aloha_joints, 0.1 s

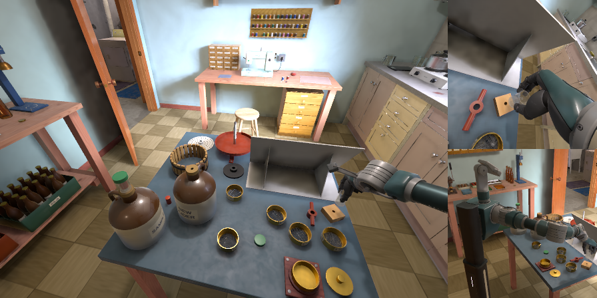R joints 78 101 -101 99 -129 47 -110, 389 -612 128, 1 1 -100, 64 -77 0, 24, tips 15 25 124, 24 63 126, 4 66 125, -10 42 56, -22 41 51. Torso joints 702. Base. Camera 132 -41 679, 75 -29 -60, -37 -93 -1
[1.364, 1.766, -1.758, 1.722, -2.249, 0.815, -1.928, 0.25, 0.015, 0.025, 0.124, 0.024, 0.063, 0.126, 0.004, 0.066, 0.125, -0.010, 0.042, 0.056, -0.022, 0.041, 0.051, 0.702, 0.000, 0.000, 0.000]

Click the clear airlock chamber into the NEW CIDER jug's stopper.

[1.365, 1.767, -1.756, 1.729, -2.254, 0.821, -1.923, 0.10, 0.019, 0.065, 0.106, 0.020, 0.042, 0.117, 0.005, 0.045, 0.116, -0.010, 0.041, 0.056, -0.021, 0.040, 0.052, 0.702, 0.007, 0.016, -0.018]
